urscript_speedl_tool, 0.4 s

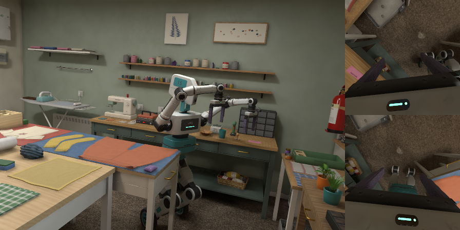R 363 347 1849, 0 100 0, -75 0 -66, 128. L 713 453 2106, 0 100 0, -75 0 -66, 128. Base. Camera 724, 1 17 98, 100 -8 0

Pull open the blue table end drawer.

speedl(in_tool([0.000, 0.000, 0.000, 0.00, 0.00, 0.00]), a=5) # right
rq_move(0) # right
speedl(in_tool([0.000, 0.000, 0.000, 0.00, 0.00, 0.00]), a=5) # left
rq_move(0) # left
set_base([0.120, 0.000, 0.000])
